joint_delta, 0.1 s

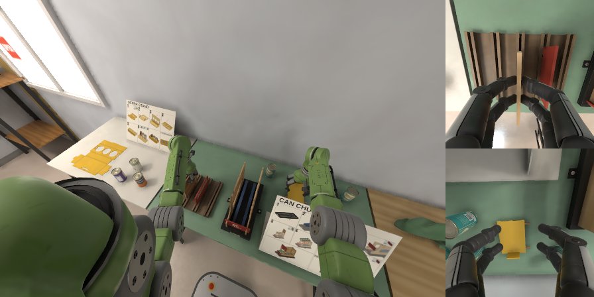R joints -3 30 39 17 147 104 60, 636 -167 128, 0 -1 -100, -1 100 -1, 62, tips 18 -39 147, 18 39 147, -18 39 147, -18 -39 147. L joints 24 -9 61 48 44 -125 110, 482 374 139, 1 0 -100, 0 -100 0, 0, tips 19 7 146, 18 -10 146, -18 -9 146, -18 7 146. Torso joints 826. Base. Camera 109 31 873, 64 26 -73, 37 -93 0

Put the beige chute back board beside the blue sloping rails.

R500499501500500500500501i500500500m500500500r500500500 L500493518499510483510499t500484492i500525486m500525486r500475486 B500500500
